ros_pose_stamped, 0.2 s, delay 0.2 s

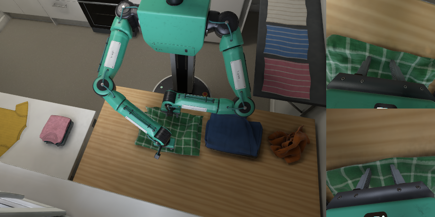R 609 48 804, 0 1 -100, 6 -100 -1, 52. L 403 38 803, 1 1 -100, -4 100 1, 52. Base. Camera 896 216 1984, -40 -19 -90, -24 97 -9
right_pose: {position: {x: 0.6092, y: 0.0481, z: 0.8045}, orientation: {x: -1.000, y: -0.028, z: -0.001, w: 0.004}}
right_gripper: {position: 0.0524}
left_pose: {position: {x: 0.4028, y: 0.0377, z: 0.8034}, orientation: {x: -0.022, y: 1.000, z: 0.004, w: 0.004}}
left_gripper: {position: 0.0518}
base: {forward: 0.0000, left: 0.0000, turn_left: 0.000}

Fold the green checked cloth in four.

right_pose: {position: {x: 0.6094, y: 0.0463, z: 0.7977}, orientation: {x: -1.000, y: -0.020, z: -0.001, w: 0.002}}
left_pose: {position: {x: 0.4021, y: 0.0373, z: 0.7957}, orientation: {x: -0.017, y: 1.000, z: 0.003, w: 0.003}}
base: {forward: 0.0001, left: 0.0000, turn_left: 0.000}
